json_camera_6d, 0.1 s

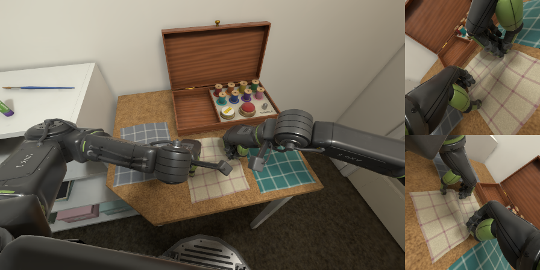R 93 63 543, 0 61 79, -76 -51 40, 0, tips 16 43 122, 22 51 125, 3 47 125, -13 47 121, -27 49 109. L -27 95 556, 0 61 79, -14 78 -61, 44, tips 15 -17 125, 21 -77 126, 4 -76 125, -12 -77 122, -27 -79 109. Base. Head 9 52. Camera 514, 0 -62 -79
{"right": {"position": [0.093, 0.063, 0.543], "rotation": [-0.649, 0.602, -0.466, -0.761, -0.512, 0.398], "gripper": 0.000, "thumb": [0.016, 0.043, 0.122], "index": [0.022, 0.051, 0.125], "middle": [0.003, 0.047, 0.125], "ring": [-0.013, 0.047, 0.121], "little": [-0.027, 0.049, 0.109]}, "left": {"position": [-0.027, 0.095, 0.556], "rotation": [0.990, 0.111, -0.087, -0.141, 0.783, -0.606], "gripper": 0.044, "thumb": [0.015, -0.017, 0.125], "index": [0.021, -0.077, 0.126], "middle": [0.004, -0.076, 0.125], "ring": [-0.012, -0.077, 0.122], "little": [-0.027, -0.079, 0.109]}, "base": [0.000, 0.000, 0.000], "head": [0.151, 0.901]}

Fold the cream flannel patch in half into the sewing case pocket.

{"right": {"position": [0.093, 0.063, 0.543], "rotation": [-0.649, 0.601, -0.466, -0.761, -0.512, 0.399], "gripper": 0.000, "thumb": [0.019, 0.069, 0.109], "index": [0.019, 0.032, 0.116], "middle": [0.005, 0.037, 0.120], "ring": [-0.013, 0.047, 0.121], "little": [-0.027, 0.050, 0.109]}, "left": {"position": [-0.027, 0.097, 0.559], "rotation": [0.990, 0.111, -0.088, -0.142, 0.783, -0.606], "gripper": 0.044, "thumb": [0.015, -0.017, 0.125], "index": [0.021, -0.076, 0.126], "middle": [0.004, -0.076, 0.126], "ring": [-0.012, -0.076, 0.122], "little": [-0.027, -0.079, 0.110]}, "base": [0.000, 0.000, 0.000], "head": [0.151, 0.901]}
